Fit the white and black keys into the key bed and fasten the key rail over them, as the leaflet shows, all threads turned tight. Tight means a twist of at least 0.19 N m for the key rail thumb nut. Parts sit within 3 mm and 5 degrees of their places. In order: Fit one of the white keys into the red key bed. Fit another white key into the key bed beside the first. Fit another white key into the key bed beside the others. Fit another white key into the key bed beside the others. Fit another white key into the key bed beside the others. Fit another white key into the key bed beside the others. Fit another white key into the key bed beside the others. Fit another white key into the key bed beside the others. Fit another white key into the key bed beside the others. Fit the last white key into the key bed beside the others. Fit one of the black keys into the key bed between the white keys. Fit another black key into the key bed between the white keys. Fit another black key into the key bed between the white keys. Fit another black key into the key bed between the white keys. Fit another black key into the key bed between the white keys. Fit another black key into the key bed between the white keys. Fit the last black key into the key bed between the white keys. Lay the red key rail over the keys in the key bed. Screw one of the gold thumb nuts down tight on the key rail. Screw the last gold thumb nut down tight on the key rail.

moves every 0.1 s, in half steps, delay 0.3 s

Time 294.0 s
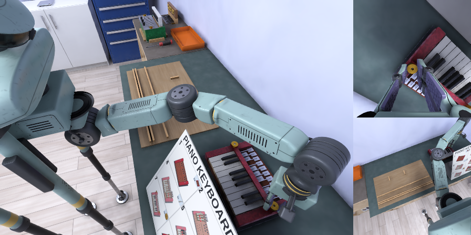C546 R563639296500600500424500565022e501597359

R498502501500620500500
R498502501502618501500
R499502502502616501500
R499502502500592500500
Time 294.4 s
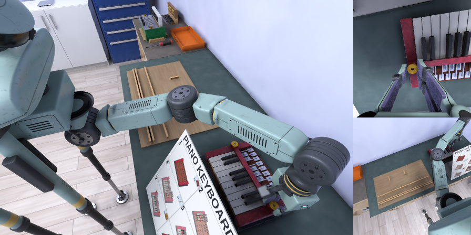C546 R563639296500600499496501600022e502598359

R499502502500550500500
hold
hold
hold
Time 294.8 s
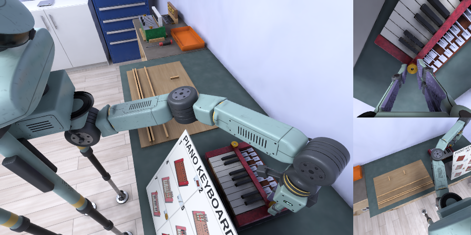C546 R563639296500600499562500578022e502599359

R499502502502500501510
R499502502502500501509
hold
hold
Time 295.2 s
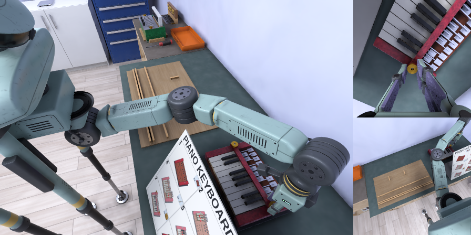C546 R563640296500600500564500577023e502599359

R501500498500476500500
R501500498500434500500
R500500500500402500500
R500500500500394500500
